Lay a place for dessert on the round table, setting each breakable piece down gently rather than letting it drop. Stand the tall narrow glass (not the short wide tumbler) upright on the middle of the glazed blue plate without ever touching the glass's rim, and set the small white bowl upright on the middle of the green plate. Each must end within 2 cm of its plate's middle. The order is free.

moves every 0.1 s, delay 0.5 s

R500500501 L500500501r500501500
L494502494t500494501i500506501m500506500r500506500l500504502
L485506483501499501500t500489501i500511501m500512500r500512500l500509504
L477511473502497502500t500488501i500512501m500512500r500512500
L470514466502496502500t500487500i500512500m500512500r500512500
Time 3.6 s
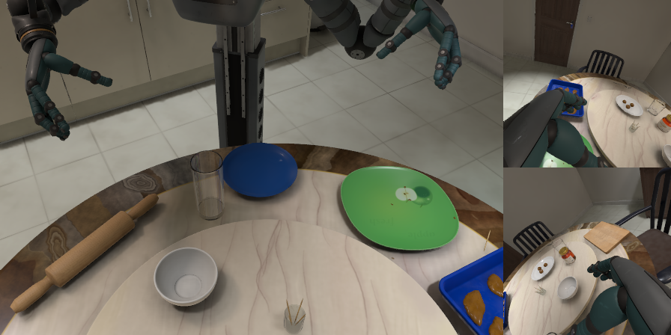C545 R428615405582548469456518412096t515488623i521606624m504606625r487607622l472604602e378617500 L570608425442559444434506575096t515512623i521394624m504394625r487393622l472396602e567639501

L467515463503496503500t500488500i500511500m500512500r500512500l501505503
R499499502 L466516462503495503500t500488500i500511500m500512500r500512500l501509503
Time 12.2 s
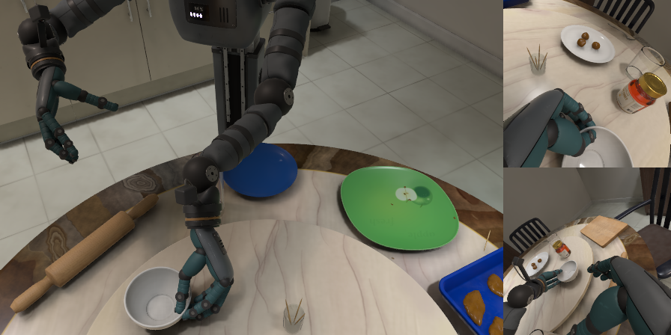C545 R428628405582548469456518412096t515488623i521606624m504606625r487607622l472604602e378630500 L472669339445560442417470547000t515461623i520448624m504443625r487449622l472448610e511634438

R501499502 L516472511500497500500
L528479518500497501500e525512504
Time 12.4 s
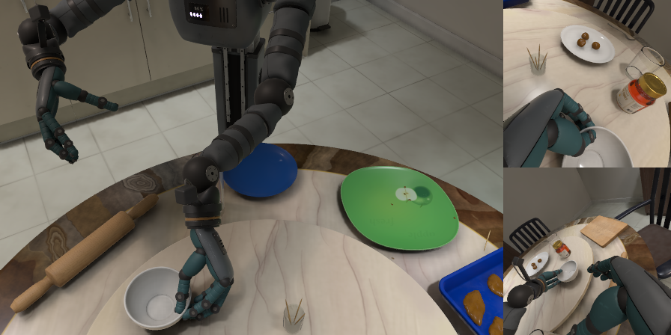C545 R428628405582548469456518412096t515488623i521606624m504606625r487607622l472604602e378630500 L472669339445560442417470547000t515461623i519448624m504443625r487449622l472448610e511634438

L537488523500496501500e534517509
L542496526501496500500
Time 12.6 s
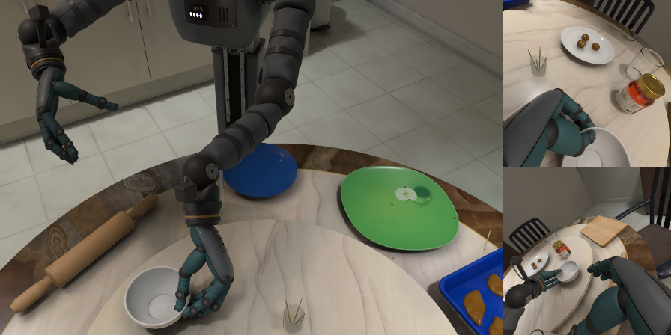C545 R428629405582548469456518412096t515488623i521606624m504606625r487607622l472604602e378630500 L473667339445560442417470547000t514461623i518448624m504443625r487449622l472448610e512635438

L543499527500496500500
L543501527500495501500
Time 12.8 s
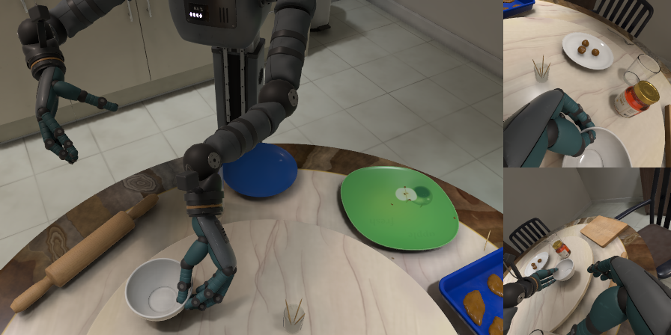C545 R427628405582548469456518412096t515488623i521606624m504606625r487607622l472604602e378630500 L476659341447561441416470545000t514461623i518449624m504443625r487449622l472448610e515636438

L543501527500494501500
L542501527500494500500
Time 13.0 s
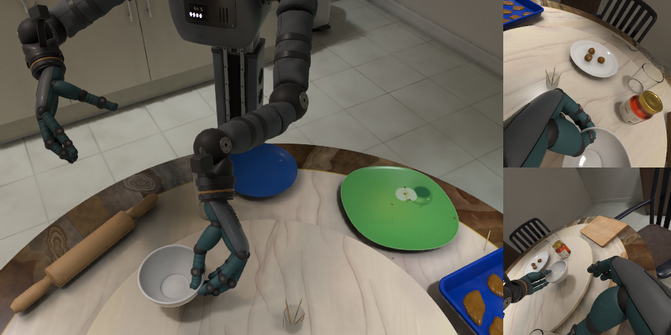C545 R428628405582548469456518412096t515488623i521606624m504606625r487607622l472604602e378630500 L484657346448560439415470542000t514461623i518449624m504443625r487449622l472448610e523640440

L542502527501494500500e532506521
L543502526501494500500
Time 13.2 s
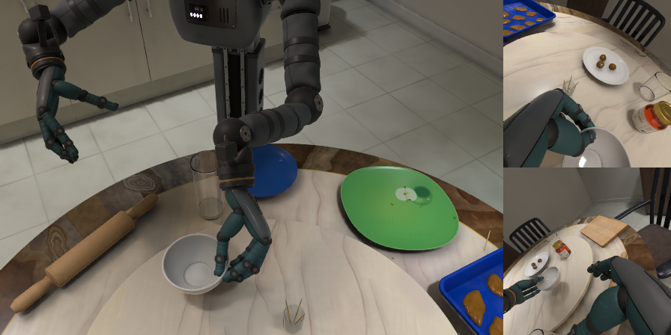C545 R428628405582548469456518412096t515488623i521606624m504606625r487607622l472604602e378631500 L491656350450561438414470540000t514461623i518449624m504443625r487449622l472448610e527642442

L543501526500494500500
L542501527500494501500
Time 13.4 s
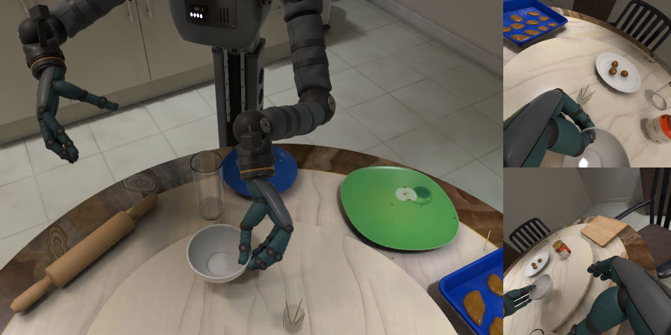C545 R428628405582548469456518412096t515488623i521606624m504606625r487607622l472604602e378631500 L501657356452560436412469537000t514461623i518449624m504443625r487449622l472448610e535646446

L542501527500494501500m501510495r500502499
L542501526500494500500
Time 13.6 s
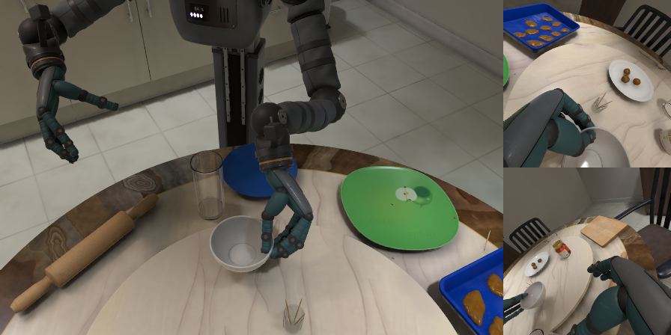C545 R428628405582548469456518412096t515488623i521606624m504606625r487607622l472604602e378630500 L512657363456561434410470532000t514461623i518449624m504443625r487449622l472448610e545649453

L541501526500494500500e526494528
L540500526500494500500e525492529
